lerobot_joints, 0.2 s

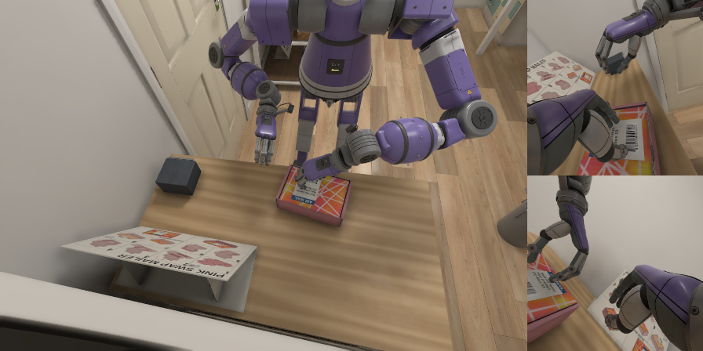R joints -5 49 -26 144 138 49 -120, 373 -173 152, 65 -6 -76, 75 25 62, 20, tips 15 29 124, 21 64 125, 4 64 125, -13 64 121. L joints 67 36 -69 111 66 -57 -5, 387 -23 101, -9 -8 -99, -31 95 -5, 40, tips 15 -20 124, 21 -75 126, 4 -74 125, -13 -75 122. Torso joints 478. Base. Camera 830 -5 828, -50 -20 -84, -23 97 -10
{"right_j1.pos": -4.9, "right_j2.pos": 49.2, "right_j3.pos": -26.4, "right_j4.pos": 143.8, "right_j5.pos": 137.6, "right_j6.pos": 48.9, "right_j7.pos": -120.5, "right_grip.pos": 21, "right_thumb_x.pos": 15.2, "right_thumb_y.pos": 29.2, "right_thumb_z.pos": 123.9, "right_index_x.pos": 21.2, "right_index_y.pos": 63.9, "right_index_z.pos": 125.3, "right_middle_x.pos": 4.1, "right_middle_y.pos": 64.1, "right_middle_z.pos": 125.0, "right_ring_x.pos": -12.7, "right_ring_y.pos": 64.3, "right_ring_z.pos": 121.2, "left_j1.pos": 67.2, "left_j2.pos": 35.9, "left_j3.pos": -68.7, "left_j4.pos": 111.4, "left_j5.pos": 66.2, "left_j6.pos": -56.7, "left_j7.pos": -4.9, "left_grip.pos": 41, "left_thumb_x.pos": 15.4, "left_thumb_y.pos": -19.7, "left_thumb_z.pos": 124.0, "left_index_x.pos": 21.1, "left_index_y.pos": -74.5, "left_index_z.pos": 125.7, "left_middle_x.pos": 4.3, "left_middle_y.pos": -74.4, "left_middle_z.pos": 125.1, "left_ring_x.pos": -12.6, "left_ring_y.pos": -75.2, "left_ring_z.pos": 121.6, "t1.pos": 478.3, "forward.pos": 0.0, "left.pos": 0.0, "turn_left.pos": 0.0}

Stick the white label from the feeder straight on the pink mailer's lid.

{"right_j1.pos": -4.8, "right_j2.pos": 49.3, "right_j3.pos": -26.4, "right_j4.pos": 143.8, "right_j5.pos": 137.7, "right_j6.pos": 49.0, "right_j7.pos": -120.6, "right_grip.pos": 21, "right_thumb_x.pos": 15.3, "right_thumb_y.pos": 29.2, "right_thumb_z.pos": 124.0, "right_index_x.pos": 21.2, "right_index_y.pos": 64.0, "right_index_z.pos": 125.2, "right_middle_x.pos": 4.1, "right_middle_y.pos": 64.1, "right_middle_z.pos": 124.9, "right_ring_x.pos": -12.7, "right_ring_y.pos": 64.4, "right_ring_z.pos": 121.1, "left_j1.pos": 64.3, "left_j2.pos": 36.6, "left_j3.pos": -69.7, "left_j4.pos": 112.4, "left_j5.pos": 62.8, "left_j6.pos": -54.8, "left_j7.pos": -3.9, "left_grip.pos": 42, "left_thumb_x.pos": 15.4, "left_thumb_y.pos": -19.6, "left_thumb_z.pos": 124.0, "left_index_x.pos": 21.1, "left_index_y.pos": -74.7, "left_index_z.pos": 125.7, "left_middle_x.pos": 4.4, "left_middle_y.pos": -74.5, "left_middle_z.pos": 125.1, "left_ring_x.pos": -12.6, "left_ring_y.pos": -75.2, "left_ring_z.pos": 121.6, "t1.pos": 478.3, "forward.pos": 0.0, "left.pos": 0.2, "turn_left.pos": 0.0}
